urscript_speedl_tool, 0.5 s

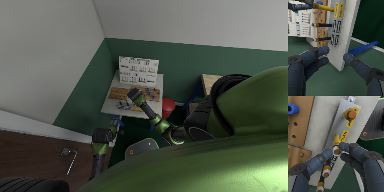R -89 770 395, -2 100 0, 31 1 -95, 12, tips 0 -15 146, 12 13 147, -12 15 147. L -207 731 192, 5 66 75, -4 75 -66, 26, tips 0 22 145, 12 -21 147, -12 -21 147. Base. Head -22 60. Camera 924, 0 86 50, 100 0 0

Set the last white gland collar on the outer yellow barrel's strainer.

speedl(in_tool([0.151, -0.034, -0.023, -0.01, -0.11, 0.99]), a=5) # right
rq_move(212) # right
set_thumb([0.000, -0.006, 0.000]) # right
set_index([0.000, 0.007, 0.000]) # right
set_middle([0.000, 0.007, 0.000]) # right
speedl(in_tool([0.000, 0.000, 0.000, 0.00, 0.00, 0.00]), a=5) # left
rq_move(203) # left
set_thumb([0.000, 0.000, 0.000]) # left
set_index([0.000, 0.000, 0.000]) # left
set_middle([0.000, 0.000, 0.000]) # left
set_base([0.000, 0.000, 0.000])
set_head([0.00, 0.00])
